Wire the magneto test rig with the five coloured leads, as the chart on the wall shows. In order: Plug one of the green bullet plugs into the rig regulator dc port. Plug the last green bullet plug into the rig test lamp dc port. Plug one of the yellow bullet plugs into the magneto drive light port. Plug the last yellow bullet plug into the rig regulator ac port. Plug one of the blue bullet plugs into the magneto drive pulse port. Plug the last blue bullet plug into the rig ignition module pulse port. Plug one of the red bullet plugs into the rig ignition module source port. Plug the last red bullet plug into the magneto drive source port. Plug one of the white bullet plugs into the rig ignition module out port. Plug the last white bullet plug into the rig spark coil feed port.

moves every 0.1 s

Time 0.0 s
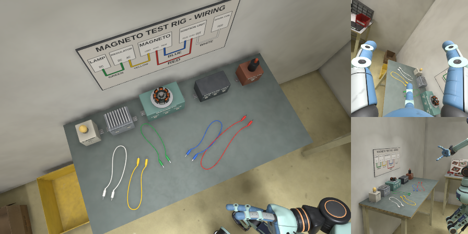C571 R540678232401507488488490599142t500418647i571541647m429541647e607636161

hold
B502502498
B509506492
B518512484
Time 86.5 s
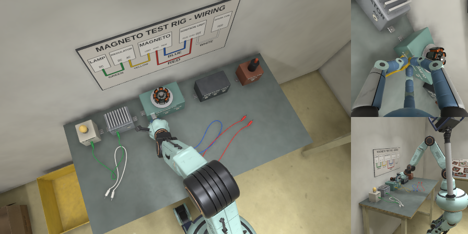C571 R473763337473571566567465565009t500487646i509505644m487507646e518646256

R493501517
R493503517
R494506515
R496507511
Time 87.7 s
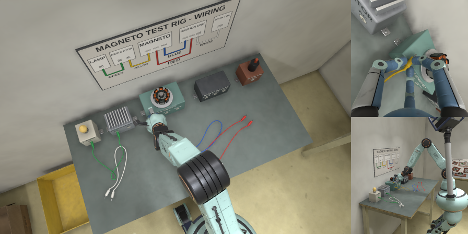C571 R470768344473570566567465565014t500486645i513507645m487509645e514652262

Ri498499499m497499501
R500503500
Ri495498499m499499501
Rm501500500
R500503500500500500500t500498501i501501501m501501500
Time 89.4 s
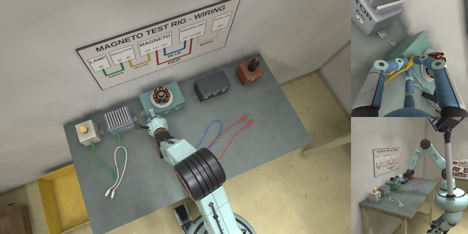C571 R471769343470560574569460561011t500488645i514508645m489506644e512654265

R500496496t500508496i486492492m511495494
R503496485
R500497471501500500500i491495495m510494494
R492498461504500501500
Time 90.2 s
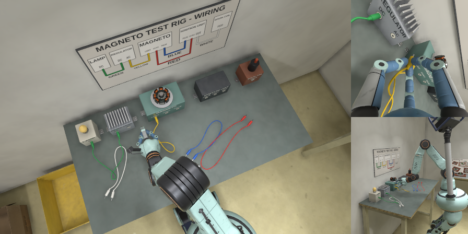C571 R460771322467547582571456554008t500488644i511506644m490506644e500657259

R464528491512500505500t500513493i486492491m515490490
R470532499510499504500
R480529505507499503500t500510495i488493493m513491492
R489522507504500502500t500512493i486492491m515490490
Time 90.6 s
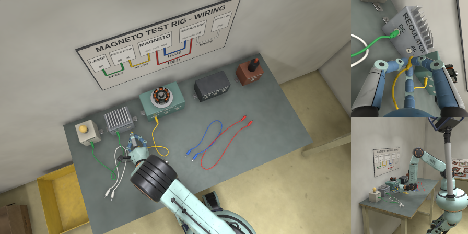C571 R447783320464532588574452548007t500488644i511506644m490505644e482676264

R495514505t500510495i489494494m512492493
R499506502t500508496i493495496m509494495
hold
Rm509493494
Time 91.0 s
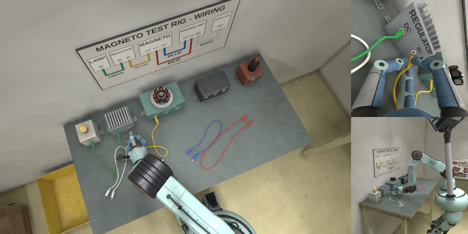C571 R445786322464531588574452547008t500488645i511506644m490505644e480681265

hold
R499500501499500500500
R498500503497500499500
R498500504496500498500
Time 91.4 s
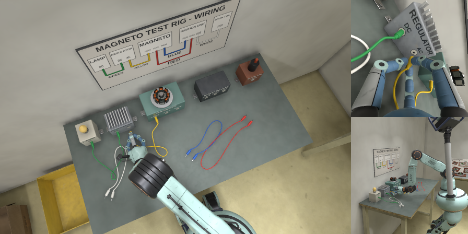C571 R445786322464533588574453548008t500488645i511506644m490505644e481680265

R499500504496500498500
R499500504497500499500
R498500504
R498500504
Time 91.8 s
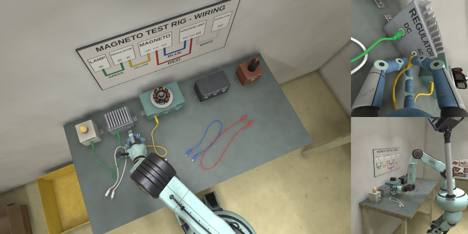C571 R444787324465537586573453550008t500488645i511506644m490505644e482678266

R499500504m508492494
R499500504
R498500504
R498500505
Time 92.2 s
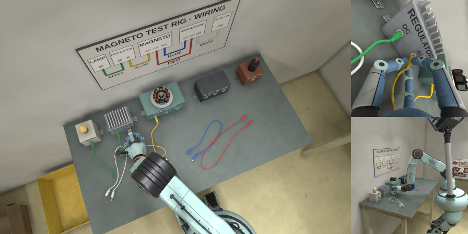C571 R444787325465537586573453550008t500488645i511505644m490504644e482678266

R497500507t499510495i491495495m511492493
R496500508t499512493i489494494m513491491
R496500508t499514493i488492493m515490490
R496501509t499513492
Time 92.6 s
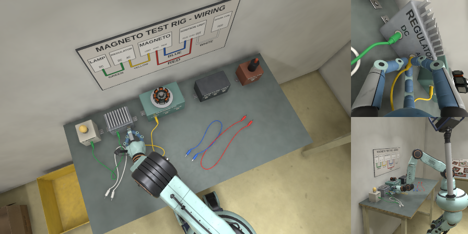C571 R443786327465537586573453550007t500488644i511506644m490504643e483678267

R496501510
R496501510t499513492
hold
R498501505t500512494i485492491m516493491
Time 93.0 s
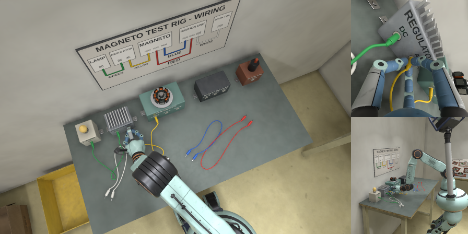C571 R443786328465537586573453550007t500488644i511505644m490504643e483678267

R499501503
R500501501
R501501499
R501501498
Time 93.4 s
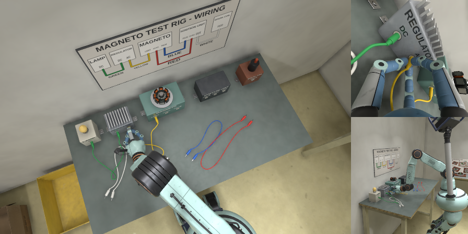C571 R443786328465537586573453550007t500488644i511506644m490504644e483678267

hold
Rt500507497i490495495m509495495
Rt500509496i488494493m511493493
Rt500511494i486493491m513492491
Rt500506497i493496496m507496496
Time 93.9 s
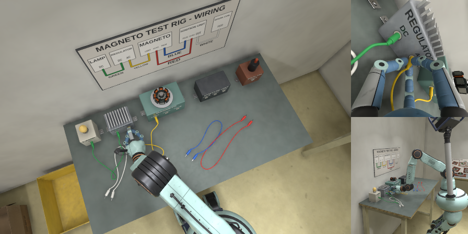C571 R443786328465537586573453550008t500488645i511506644m490505644e483678267

R500501500t500500499i500499500m501500500
Rt500498500i502501500m498501500
Rt500498500
hold
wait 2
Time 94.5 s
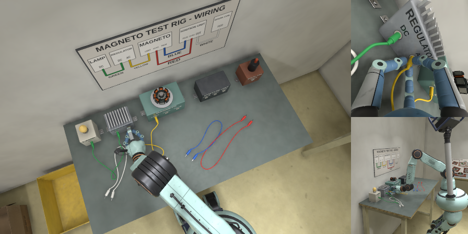C571 R443787328465537586573453550013t500486645i514507644m488506644e483678267

R501499499
R502498496
R503496492498500499500
R504493489497501499500i499500500
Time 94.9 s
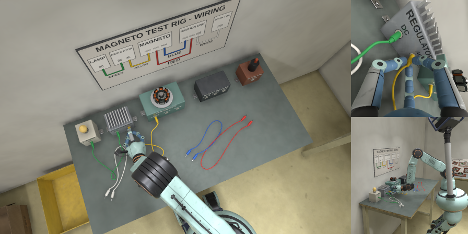C571 R444785325465539585573454550013t500485645i514507644m488506644e483677266

R505489487494501498500t500499501i500501501m498501501
R507487486492500496500t500497501i502502502m497503502
R513485487494497497500t500496501i503502502m496503502
R518484490497494499500
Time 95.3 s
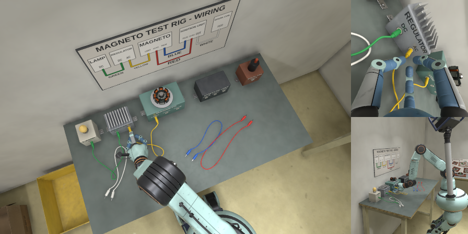C571 R448780319465547581570456556019t500482646i515509646m485508646e488667261

R523486494499489500500m498502501
R526490497499484500500
R524494498499482499500i501501500
R522496499499482499500m499500500
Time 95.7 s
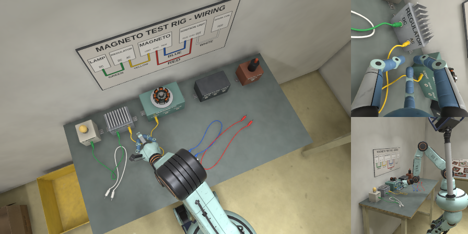C571 R457776318450548572557456569022t500481646i516509646m484510646e501660265

R520497500498482500500
R520497500498481500500
R520497500499481499500
R520498501499481499500
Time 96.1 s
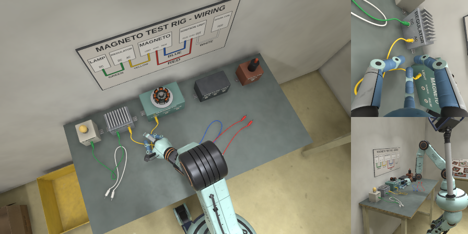C571 R466775317433550555535456583023t500481646i517510646m483509646e515657270

R519498501499481500500
R519498502499481500500
R520499502499481499500
R520499502499481499500
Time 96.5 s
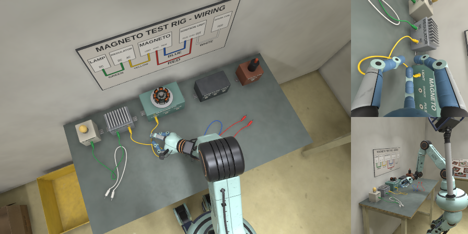C571 R475774316420552531507457590023t500481646i517510646m483509646e527657274

R519499502500481499500
R519500502500481499500
R519500502499481499500
R519500501499481499500
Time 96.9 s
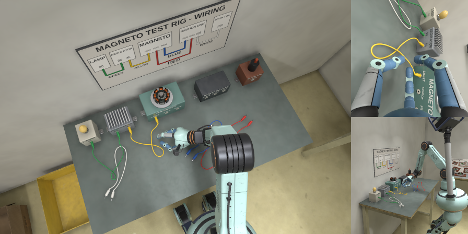C571 R484774316416553507481458589023t500481646i517510646m483509646e534659278

R519500501500481499500
R519501501500481498500
R518501502500481498500
R518501502500482499500
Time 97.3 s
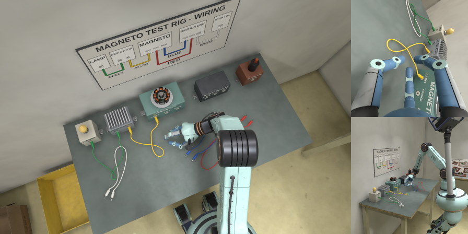C571 R492774316418555483456458579023t500481646i517510646m483509646e539663282

R519502501500482499500
R519502501500481499500
R518502501501481499500
R517503501501481499500
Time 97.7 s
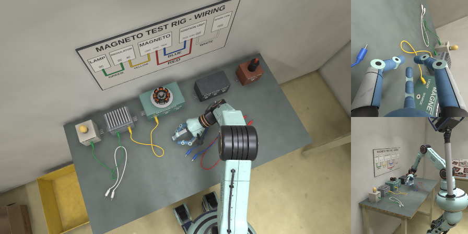C571 R501775316427557462435459563023t500481646i517510646m483509646e541669287

R517503501500482499500
R518503501500482499500
R521505500501482499500
R524507500501482499500
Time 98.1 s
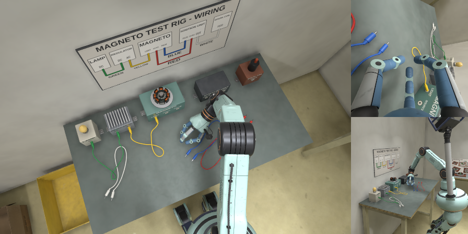C571 R511777316441558444419459543023t500481646i517510646m483509646e542675291

R529512498501486499500
R531518496500491500500
R522519495500495500500
R510516496
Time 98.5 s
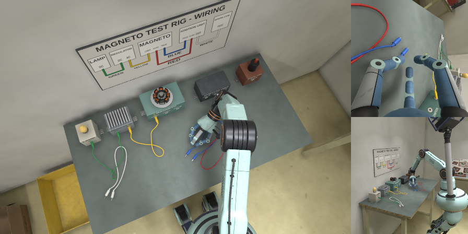C571 R521784314448559438415459533023t500481646i517510646m483509646e545682295

R502509497
R500503499
hold
hold
R496503493500501500500
